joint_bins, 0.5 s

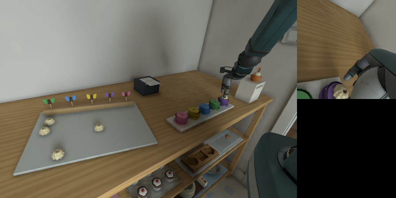R joints 78 36 108 -1 0, 199 -565 902, 0 0 -100, 21 -98 0, 27, tips 15 17 125, 15 76 126, 7 43 74. Torso joints 636. Base. Camera 268 265 1213, 36 -81 -47, -90 -44 7

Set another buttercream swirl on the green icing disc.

92 102 171 112 127 70 128 128 128 128 128 128 128 128 128 128 128 128 128
